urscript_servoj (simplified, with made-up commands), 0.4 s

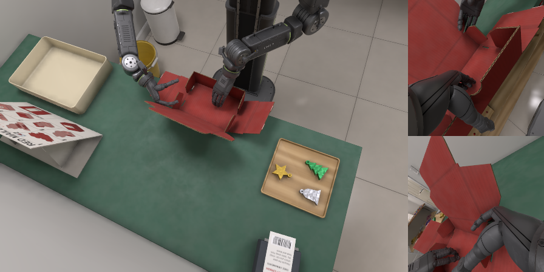R joints 22 44 -53 83 122 -38 8, 439 -105 94, -34 91 -26, 89 22 -39, 81, tips 17 -23 98, 18 55 105, 4 110 100, -12 105 96, -27 96 80. L joints -13 11 -36 113 -8 -69 19, 322 35 22, -13 5 -99, -93 34 14, 81, tips 14 7 103, 18 -89 104, 3 -90 105, -10 -90 102, -23 -87 86. Torso joints 847. Base. Camera 778 244 869, -29 -22 -93, -40 91 -9
right: servoj([0.3758, 0.7711, -0.9217, 1.4496, 2.1367, -0.6615, 0.1368])
right: rq_move(0)
right: set_thumb([0.017, -0.023, 0.098])
right: set_index([0.018, 0.055, 0.105])
right: set_middle([0.004, 0.110, 0.100])
right: set_ring([-0.012, 0.105, 0.096])
right: set_little([-0.027, 0.096, 0.080])
left: servoj([-0.2200, 0.1850, -0.6318, 1.9740, -0.1450, -1.2070, 0.3254])
left: rq_move(0)
left: set_thumb([0.014, 0.007, 0.103])
left: set_index([0.018, -0.089, 0.104])
left: set_middle([0.003, -0.090, 0.105])
left: set_ring([-0.010, -0.090, 0.102])
left: set_little([-0.023, -0.087, 0.086])
set_torso([0.847])
set_base([0.000, 0.000, 0.0000])

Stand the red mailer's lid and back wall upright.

right: servoj([-0.0332, 0.6772, -0.6211, 1.6092, 2.2474, -0.4309, -0.2995])
right: set_middle([0.003, 0.107, 0.100])
right: set_ring([-0.012, 0.104, 0.096])
right: set_little([-0.027, 0.095, 0.080])
left: servoj([-0.2079, 0.1790, -0.6291, 1.9456, -0.1240, -1.2256, 0.3183])
left: set_thumb([0.013, 0.006, 0.103])
left: set_middle([0.004, -0.087, 0.107])
left: set_little([-0.023, -0.088, 0.086])
set_base([0.000, 0.000, -0.0004])
